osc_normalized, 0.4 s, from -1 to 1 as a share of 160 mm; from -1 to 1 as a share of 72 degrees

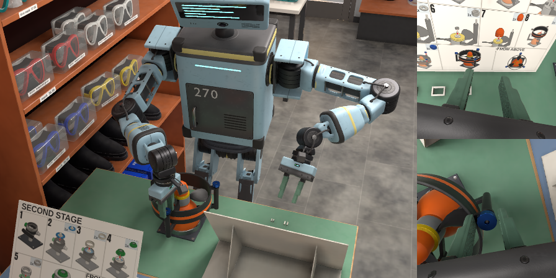R 553 -42 171, 0 1 -100, 97 -24 0, 33. L 409 327 200, 65 -17 -74, -25 -97 1, 38. Base. Camera 1667 456 1259, -79 -25 -56, -30 96 -1

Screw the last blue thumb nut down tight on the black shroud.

[0.000, -0.004, 0.002, -0.001, -0.002, 0.696, 0.40, 0.000, 0.000, 0.000, 0.000, 0.000, 0.000, 0.31, 0.000, 0.000, 0.000]
